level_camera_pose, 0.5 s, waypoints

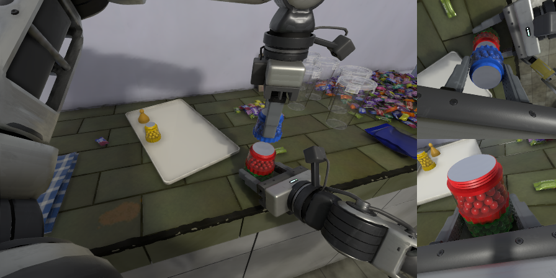R 116 330 310, -41 33 85, 90 0 43, 68. L 116 197 307, 0 100 0, -22 0 -98, 49. Base. Head 34 38. Camera 356, 0 61 79, 100 0 0
R529583328459533585590500543068 L529549327500600500478500402049 B500500500 E500500

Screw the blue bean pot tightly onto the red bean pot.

R529583328459532585590500543063 L529552327500600500478500402045 E499500
